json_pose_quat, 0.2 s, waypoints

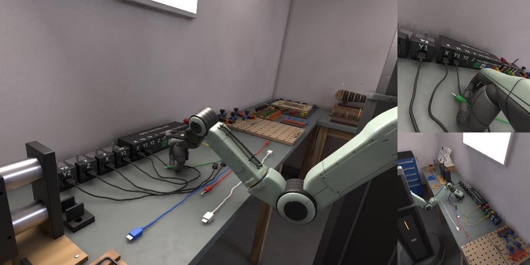R 137 -638 0, 9 -9 -99, -59 -81 2, 0, tips 23 42 128, 24 68 130, 8 54 78, -14 51 69. Base. Camera 753 -140 425, -79 -52 -33, -57 81 9
{"arm": {"position": [0.137, -0.638, 0.000], "rotation": [0.027, 0.949, -0.308, 0.057], "gripper": 0.000, "thumb": [0.023, 0.042, 0.128], "index": [0.024, 0.068, 0.130], "middle": [0.008, 0.054, 0.078], "ring": [-0.014, 0.051, 0.069]}, "base": [0.000, 0.000, 0.000]}

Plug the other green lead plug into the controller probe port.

{"arm": {"position": [0.136, -0.639, 0.018], "rotation": [0.023, 0.950, -0.307, 0.055], "thumb": [0.024, 0.051, 0.124], "index": [0.026, 0.058, 0.125], "middle": [0.008, 0.054, 0.077]}, "base": [0.000, 0.000, 0.001]}
